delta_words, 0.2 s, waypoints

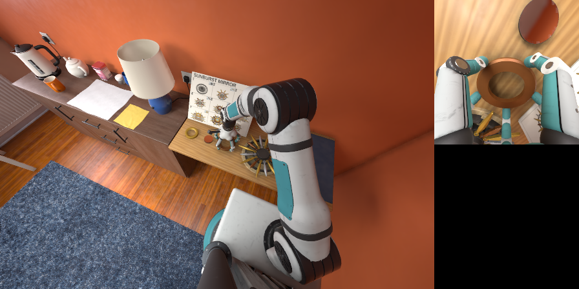R 59 798 481, 0 100 0, 73 0 68, 107, tips 0 -64 147, 59 -20 147, 36 49 146, -36 48 146, -58 -20 147. Base. Camera 830, 0 87 50, 100 0 0

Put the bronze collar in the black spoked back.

R right 2 up 30 near 1 close 15t500506500i487505499m493491499r508490499l513505499 B500500500
